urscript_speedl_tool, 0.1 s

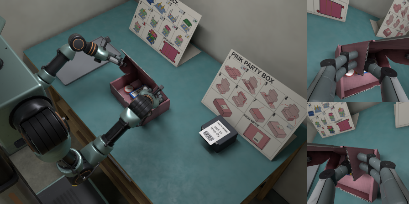R 7 1058 880, 22 59 77, 72 43 -54, 1, tips 0 -10 146, 12 7 146, -12 10 146. L -142 1062 1063, 80 60 4, 37 -44 -82, 1, tips 0 10 146, 12 -8 146, -12 -9 146. Base. Camera 1231, 0 79 62, 100 0 0

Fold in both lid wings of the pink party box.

speedl(in_tool([-0.108, 0.022, -0.006, 0.16, 0.62, -0.60]), a=5) # right
rq_move(255) # right
set_thumb([0.000, 0.000, 0.000]) # right
set_index([0.000, 0.000, 0.000]) # right
set_middle([0.000, 0.000, 0.000]) # right
speedl(in_tool([-0.113, -0.026, -0.008, -0.15, 0.64, 0.60]), a=5) # left
rq_move(255) # left
set_thumb([0.000, 0.000, 0.000]) # left
set_index([0.000, 0.000, 0.000]) # left
set_middle([0.000, 0.000, 0.000]) # left
set_base([0.000, 0.000, 0.00])
